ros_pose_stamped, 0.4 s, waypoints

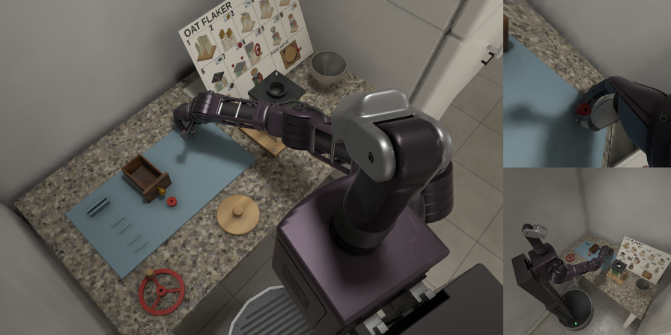R 644 15 29, 0 0 -100, 97 25 0, 19, tips 13 23 104, 20 53 105, 6 55 105, -8 33 51, -18 33 46. Base. Camera -40 212 1001, 42 -26 -87, -52 -85 0
pose: {position: {x: 0.6445, y: 0.0154, z: 0.0292}, orientation: {x: -0.611, y: -0.791, z: 0.001, w: 0.000}}
gripper: {position: 0.0191}
thumb: {thumb_x: 0.0126, thumb_y: 0.0227, thumb_z: 0.1044}
index: {index_x: 0.0203, index_y: 0.0534, index_z: 0.1054}
middle: {middle_x: 0.0055, middle_y: 0.0552, middle_z: 0.1046}
ring: {ring_x: -0.0081, ring_y: 0.0334, ring_z: 0.0505}
little: {little_x: -0.0177, little_y: 0.0329, little_z: 0.0456}
base: {forward: 0.0000, left: 0.0000, turn_left: 0.000}

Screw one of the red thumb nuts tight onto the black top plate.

pose: {position: {x: 0.6443, y: 0.0146, z: 0.0717}, orientation: {x: -0.606, y: -0.795, z: 0.003, w: -0.003}}
gripper: {position: 0.0043}
thumb: {thumb_x: 0.0146, thumb_y: 0.0347, thumb_z: 0.1014}
index: {index_x: 0.0192, index_y: 0.0471, index_z: 0.1037}
middle: {middle_x: 0.0053, middle_y: 0.0496, middle_z: 0.1027}
ring: {ring_x: -0.0081, ring_y: 0.0344, ring_z: 0.0479}
little: {little_x: -0.0177, little_y: 0.0339, little_z: 0.0440}
